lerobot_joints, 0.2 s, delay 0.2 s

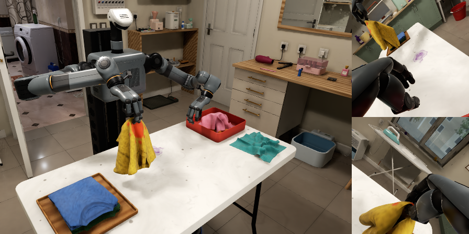R joints 39 87 -23 128 60 -70 56, 580 -269 300, 22 0 -98, 98 0 22, 0, tips 17 44 121, 24 58 125, 6 56 124, -14 43 56. L joints 18 55 -9 121 95 -84 -41, 472 186 113, 0 -9 -100, -8 99 -9, 29, tips 17 -24 124, 26 -70 125, 6 -70 125, -13 -40 67. Torso joints 538. Base. Camera 1312 -777 735, -64 63 -43, 69 72 4
{"right_j1.pos": 39.2, "right_j2.pos": 86.7, "right_j3.pos": -22.5, "right_j4.pos": 128.4, "right_j5.pos": 60.1, "right_j6.pos": -70.2, "right_j7.pos": 55.5, "right_grip.pos": 0, "right_thumb_x.pos": 17.0, "right_thumb_y.pos": 43.7, "right_thumb_z.pos": 121.3, "right_index_x.pos": 24.5, "right_index_y.pos": 57.9, "right_index_z.pos": 124.8, "right_middle_x.pos": 5.6, "right_middle_y.pos": 55.9, "right_middle_z.pos": 123.7, "right_ring_x.pos": -13.6, "right_ring_y.pos": 43.3, "right_ring_z.pos": 56.2, "left_j1.pos": 17.6, "left_j2.pos": 55.3, "left_j3.pos": -8.7, "left_j4.pos": 121.3, "left_j5.pos": 95.3, "left_j6.pos": -83.6, "left_j7.pos": -41.3, "left_grip.pos": 31, "left_thumb_x.pos": 16.6, "left_thumb_y.pos": -23.9, "left_thumb_z.pos": 123.6, "left_index_x.pos": 25.6, "left_index_y.pos": -69.8, "left_index_z.pos": 124.7, "left_middle_x.pos": 5.6, "left_middle_y.pos": -70.0, "left_middle_z.pos": 124.7, "left_ring_x.pos": -13.1, "left_ring_y.pos": -40.3, "left_ring_z.pos": 66.7, "t1.pos": 538.4, "forward.pos": 0.0, "left.pos": 0.0, "turn_left.pos": 0.0}

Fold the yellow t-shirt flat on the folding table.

{"right_j1.pos": 45.7, "right_j2.pos": 82.3, "right_j3.pos": -28.2, "right_j4.pos": 134.9, "right_j5.pos": 60.3, "right_j6.pos": -79.6, "right_j7.pos": 62.7, "right_grip.pos": 0, "right_thumb_x.pos": 19.6, "right_thumb_y.pos": 61.9, "right_thumb_z.pos": 113.0, "right_index_x.pos": 23.6, "right_index_y.pos": 44.7, "right_index_z.pos": 119.7, "right_middle_x.pos": 5.6, "right_middle_y.pos": 45.6, "right_middle_z.pos": 118.5, "right_ring_x.pos": -13.4, "right_ring_y.pos": 42.8, "right_ring_z.pos": 56.5, "left_j1.pos": 17.6, "left_j2.pos": 55.3, "left_j3.pos": -8.7, "left_j4.pos": 121.3, "left_j5.pos": 95.4, "left_j6.pos": -83.6, "left_j7.pos": -41.2, "left_grip.pos": 31, "left_thumb_x.pos": 16.7, "left_thumb_y.pos": -24.4, "left_thumb_z.pos": 123.6, "left_index_x.pos": 25.4, "left_index_y.pos": -69.9, "left_index_z.pos": 124.6, "left_middle_x.pos": 5.6, "left_middle_y.pos": -70.0, "left_middle_z.pos": 124.7, "left_ring_x.pos": -13.3, "left_ring_y.pos": -40.2, "left_ring_z.pos": 66.4, "t1.pos": 538.0, "forward.pos": 0.0, "left.pos": 0.0, "turn_left.pos": 0.0}
